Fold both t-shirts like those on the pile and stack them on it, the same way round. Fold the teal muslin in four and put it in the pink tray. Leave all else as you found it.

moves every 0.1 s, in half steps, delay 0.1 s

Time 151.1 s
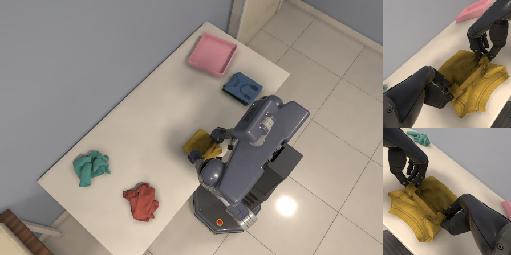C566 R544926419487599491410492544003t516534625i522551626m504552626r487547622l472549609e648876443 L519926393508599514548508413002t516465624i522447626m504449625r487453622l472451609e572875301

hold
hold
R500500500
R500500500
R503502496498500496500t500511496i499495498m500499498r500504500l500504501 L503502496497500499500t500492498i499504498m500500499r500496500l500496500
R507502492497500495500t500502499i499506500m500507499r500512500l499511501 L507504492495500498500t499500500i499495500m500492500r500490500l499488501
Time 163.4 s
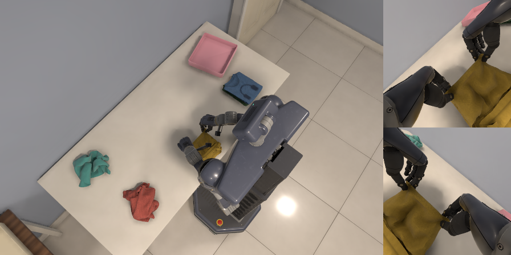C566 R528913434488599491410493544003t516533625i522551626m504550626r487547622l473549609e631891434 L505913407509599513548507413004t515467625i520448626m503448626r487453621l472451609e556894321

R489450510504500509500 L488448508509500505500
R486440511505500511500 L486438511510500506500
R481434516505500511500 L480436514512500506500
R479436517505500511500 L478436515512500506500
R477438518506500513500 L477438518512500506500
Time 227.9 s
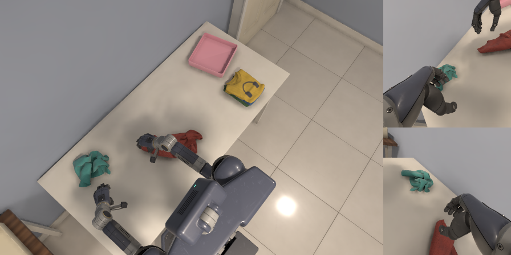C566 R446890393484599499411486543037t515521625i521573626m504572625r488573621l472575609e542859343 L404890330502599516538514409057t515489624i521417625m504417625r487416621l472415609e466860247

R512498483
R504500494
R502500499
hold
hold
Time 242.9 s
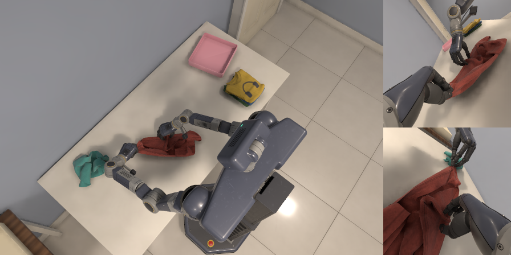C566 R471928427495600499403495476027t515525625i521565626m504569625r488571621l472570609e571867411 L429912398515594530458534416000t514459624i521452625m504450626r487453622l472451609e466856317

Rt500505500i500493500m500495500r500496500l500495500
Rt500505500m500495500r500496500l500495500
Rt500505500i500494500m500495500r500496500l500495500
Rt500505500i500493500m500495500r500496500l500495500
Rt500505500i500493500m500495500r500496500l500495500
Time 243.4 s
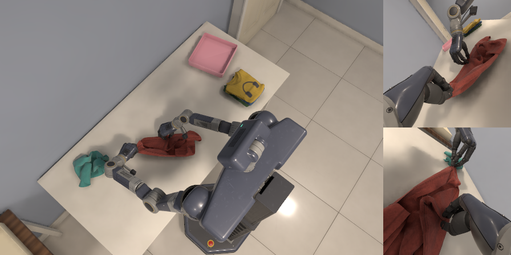C566 R471928427495600499403495476011t515533625i521555626m504561626r488565621l472562609e571867411 L429912398515594530458534416000t514459624i521452625m504450626r487453622l472451609e466856317

Rt500505500i500492498m500495500r500496500l501495500
Rt500506500m500494500r500496500l501495500
Rt500506500m500494500r500496500l500495500
Rt500508500m500494500r500496500l500495500
Rt500509499m500494500r500496500l500495500
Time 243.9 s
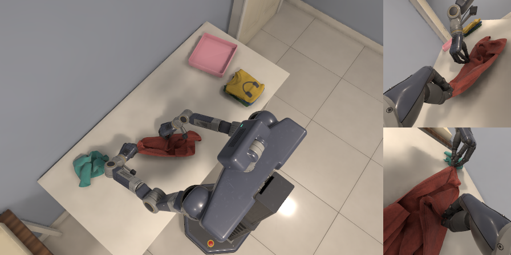C566 R471928427495600499403495476000t515537626i521551626m504553626r488558621l472554609e571867411 L429912398515594530458534416000t514459624i521452625m504450626r487453622l472451609e466856317

Rt501507498i500496499m500498499r500493500l500496500
Rt501515496i499491497m500495498r500490500
Rt502521494i499488496m500494497
Rt502523492i498488495m500493497
hold
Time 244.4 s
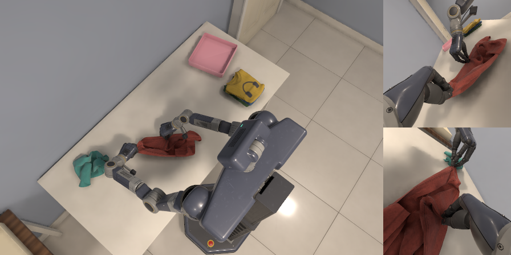C566 R471928427495600499403495476000t514539626i522550626m503550626r488547621l472549609e571867411 L429912398515594530458534416000t514459624i521452625m504450626r487453622l472451609e466856317

Rm501493497
hold
hold
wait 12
R504486503498498505500 L504496498504500498500
R506470508498496510500 L505490496505500497500
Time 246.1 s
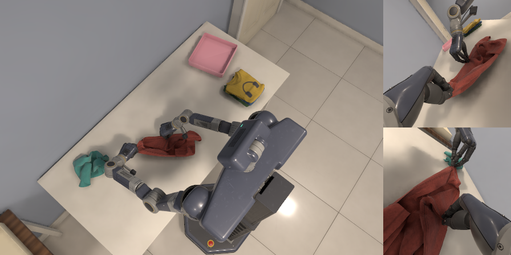C566 R471928427494600499403494476000t513539626i521549625m503549626r488547621l472549609e571867411 L429912398515594531458534416000t514459624i521452625m504450626r487453622l472451609e466856317

R510454515496494515500 L507484492507500497500
R512446521493492519500 L507480492509500496500
R513442523492488520500 L507476492511500495500
R514442524490484520500 L509472491511500495500
R512444525489482523500 L509470491511500495500
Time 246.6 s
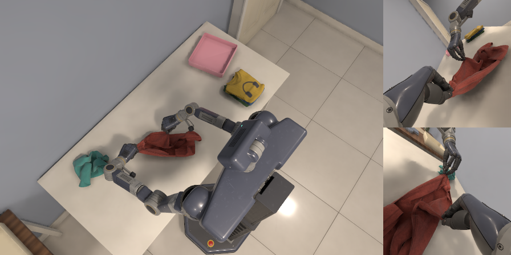C566 R473914432479597492408477469000t513539626i520549625m503549626r488547621l472549609e575867411 L431907397519590538460543419000t514459624i521452625m504450626r487453622l472451609e468857315

R514444524489482523500 L509468491511500495500
R515444526489482523500 L511464490509500496500
R517446525487484524500 L513460489509500496500
R516446528487484524500e495482536 L512456488511500495500
R515448526488482521500 L514456487511500495500
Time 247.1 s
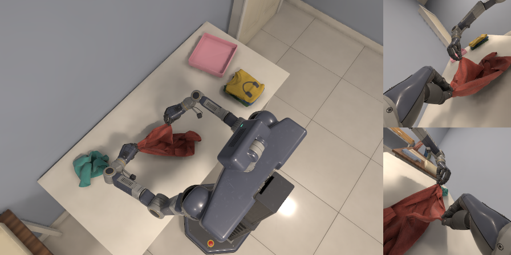C566 R476899438460589477422454458000t513539626i520549625m503549626r488547621l472549609e575865415 L433898395523585547462552423000t514459624i521452625m504450626r487453622l472451609e471860312

R512458521492486515500 L511464490507500497500
R511472513494492512500 L507474492505500497500
R507486505496496506500 L505484496
R503496501
hold
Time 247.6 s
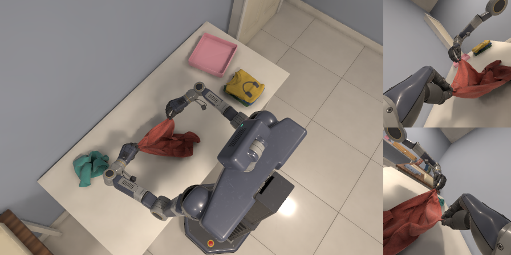C566 R478890442452582468432443454000t513538626i520548625m503549626r488547621l472549609e574862421 L435890393525582551464557426000t514459624i521452625m504450626r487453622l472451609e474863310

hold
hold
hold
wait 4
R512484492497502504500 L509486491504498498500
R523470487495504509500 L518470482509496496500
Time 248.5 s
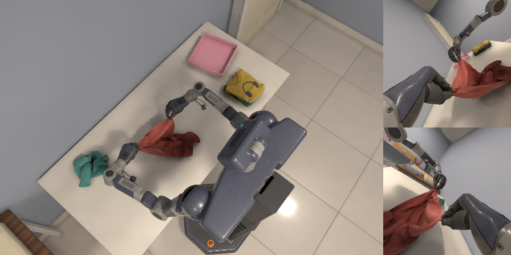C566 R478890442452582468432442455000t513538626i520548625m503549626r488547621l472549609e574862422 L435890393525582552464557426000t514459624i521452625m504450626r487453622l472451609e474862310

R532454483494506512500 L526454476513494496500e533520477
R539444479491508513500 L533444471515492495500e541522476
R541442478490510516500 L534442470517490494500
R539442479490510516500 L533440473516490492500
R537440480492508515500 L532440474516492492500
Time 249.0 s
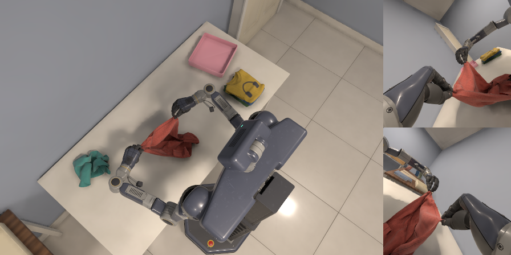C566 R487876437440573467437431464000t513538626i520548625m503549626r488547621l472549609e581868411 L443876387525573564473568432000t514459624i521452625m504450626r487453622l472451609e485868304

R537440480492508515500 L530440474517492494500
R536440483492510515500 L530440474517490494500
R536438483492510515500 L530438474517490494500
R535438481492508515500 L530438474517490494500
R533440482492508515500 L529440477517492494500
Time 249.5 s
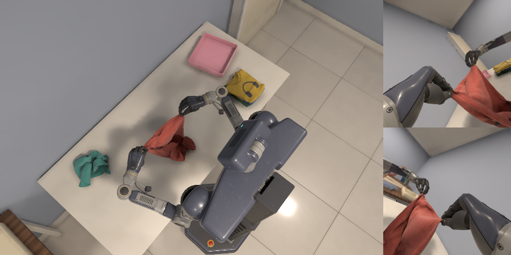C566 R496859432427561468445421475000t513538626i520548625m503549626r488547621l472549609e584872397 L450859380522561577483580442000t514459624i521452625m504450626r487453622l472451609e498872302

R527452487493508512500 L523452482513494496500
R518466491495504509500 L514466489508496498500
R507484497498502505500 L508482494504498500500
R502496499
L502500499502500499500
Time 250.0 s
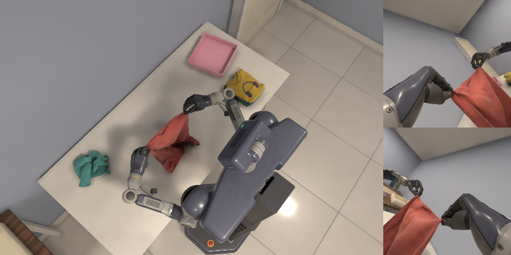C566 R501849430421553470450415481000t513538626i520548625m503549626r488547621l472549609e584873390 L454849377519553582487585448000t514459624i521452625m504450626r487453622l472451609e505873302

hold
hold
hold
hold
R501494497 L502496499
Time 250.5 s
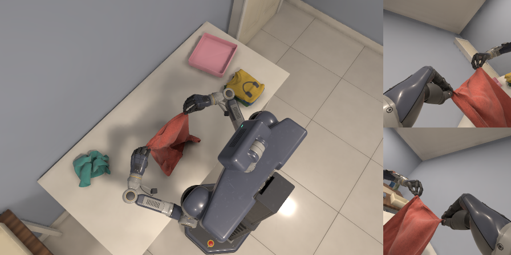C566 R501849430421553470451415481000t513538626i520548625m503549626r488547621l472549609e584873390 L454849377520553583488585449000t514459624i521452625m504450626r487453622l472451609e505873302

R501484497e504484503 L502484499e499484498
R502470499e504466503 L501470497e499468498
R504458500e501458502 L501458497e497458499
R504448498e500458504 L501448497e496458500
R501448497e501458506 L502448499e496458500
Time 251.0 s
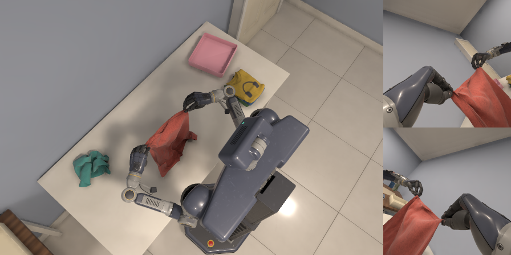C566 R501842430421553470451415481000t513538626i520548625m503549626r488547621l472549609e584867390 L454842377520553583488585449000t514459624i521452625m504450626r487453622l472451609e505867301

R501456497e501458502 L502456499e498460501
R502458499e501460502 L501458497e498460501
R502458499e499460503 L501458497e498460501
R502460499e500460500 L502460499e500460500
R503460496e500460500 L504460498e500460500
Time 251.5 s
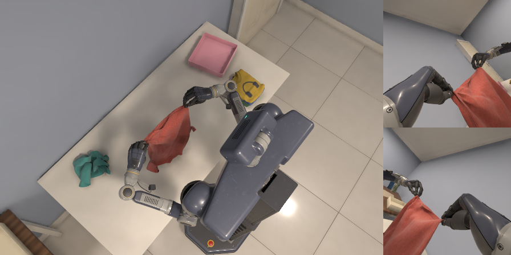C566 R501829430421553470451415481000t513538626i520548625m503549626r488547621l472549609e584856391 L454829377520553583488585449000t514459624i521452625m504450626r487453622l472451609e504856302

R503460496e500460500 L503460496e500460500
R502460499e501460502 L501460497e499460498
R502462499e500460500 L502462499e500460500
R502472499e498460496 L502472499e503460501
R501486497e500474496 L502486499e504474500
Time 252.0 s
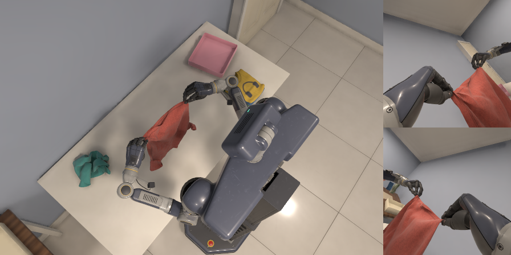C566 R501819430421553470451415481000t513538626i520548625m503549626r488547621l472549609e584845391 L454819377520553583488585449000t514459624i521452625m504450626r487453622l472451609e505845302

hold
hold
hold
hold
hold
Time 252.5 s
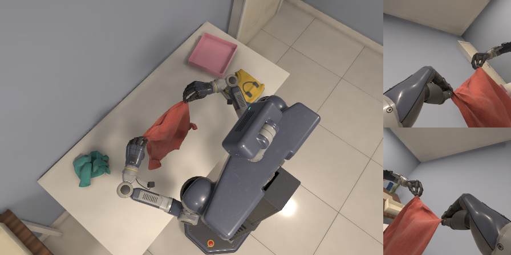C566 R501818430421553470451415481000t513538626i520548625m503549626r488547621l472549609e584841390 L454818377520553583488585449000t514459624i521452625m504450626r487453622l472451609e505842302

hold
R504498498
hold
hold
hold
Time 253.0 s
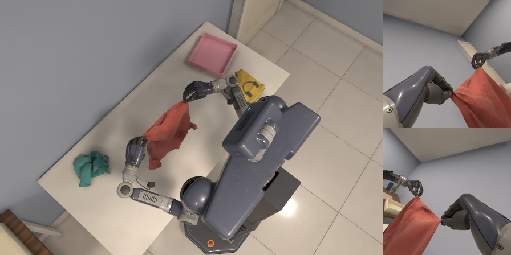C566 R501818430421553470451415481000t513538626i520548625m503549626r488547621l472549609e584841390 L454818377520553583488585449000t514459624i521452625m504450626r487453622l472451609e505842302

hold
hold
hold
hold
hold
hold
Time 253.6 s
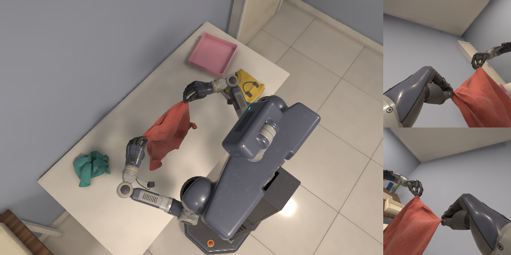C566 R501818430421553470451415481000t513538626i520548625m503549626r488547621l472549609e584841390 L454818377520553583488585449000t514459624i521452625m504450626r487453622l472451609e505842302

hold
hold
hold
hold
hold
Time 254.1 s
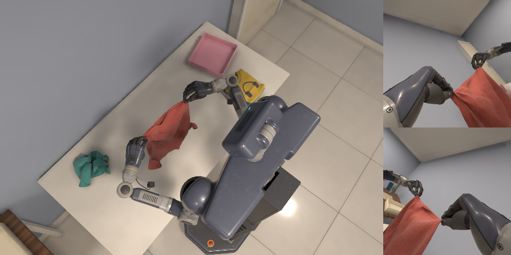C566 R501818430421553470451415481000t513538626i520548625m503549626r488547621l472549609e584841390 L454818377520553583488585449000t514459624i521452625m504450626r487453622l472451609e505842302

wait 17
R515498486 L515498486
R532498474 L531498472498500501500
R547498459502498499500 L547500459
R558500450501498497500 L559500452498502501500
R562500448499498498500 L562498448
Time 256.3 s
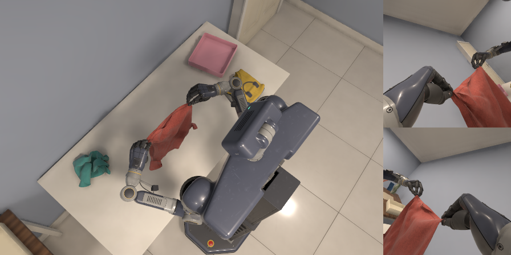C566 R507818425421553470450415481000t513538626i520548625m503549626r488547621l472549609e583842383 L460818372519553582488584448000t514459624i521452625m504450626r487453622l472451609e512842302

R560500449 L560500449
R558500450501496497500 L558500450497504499500
R559500452 L556500451
R551502458 L551500458
R543500464 L544500463
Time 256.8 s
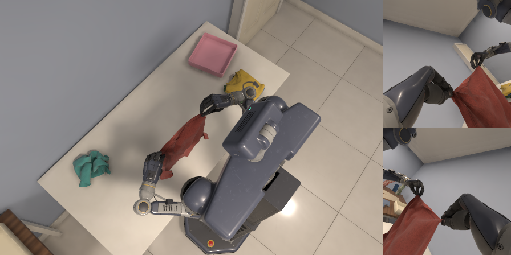C566 R523818411422555469449416480000t513538626i520548625m503549626r488547621l472549609e578840366 L476818358520555581487584447000t514459624i521452625m504450626r487453622l472451609e528840304

R539500466499496498500e503494474 L539500466498502501500
R539500466e531494472 L539500466
R541500465e549490468 L541500465498502501500e530490503
R545500465502498499500e552486466 L543500464e537486480
R552500460e560478458 L551500458500504500500e550480456
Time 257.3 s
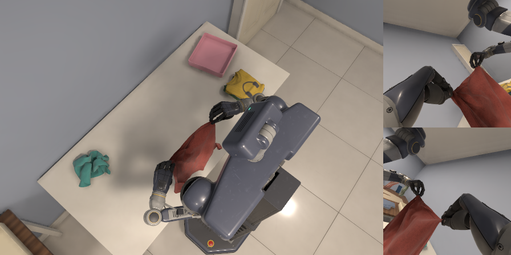C566 R533819402423555468449417480000t513538626i520548625m503549626r488547621l472549609e581837356 L487819348520556581486583446000t514459624i521452625m504450626r487453622l472451609e539837307

R557500452501498497500e569468449 L557500452498504501500e560470440
R560500449e574458446 L560498449e564460436
R560500449499498498500e575448444 L559500447e569450436
R560500449499496498500e573436445 L558500450499502498500e567438436
R557500452e570428448 L557500452497502499500e563430438
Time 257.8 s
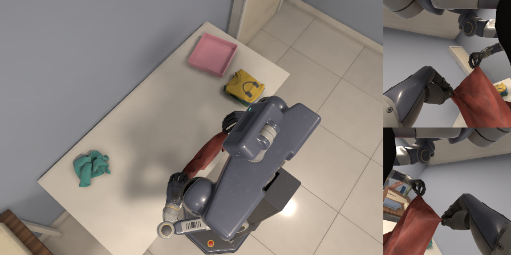C566 R549819389424557468448418478000t513538626i520548625m503549626r488547621l472549609e599827341 L502819335521557580485582445000t514459624i521452625m504450626r487453622l472451609e555827291

R544502463e558434459 L544502463498502501500e549436450
R530502474e540450472 L530502474e532452465
R514500487e521474488 L514500489e515474481
L504500498
hold
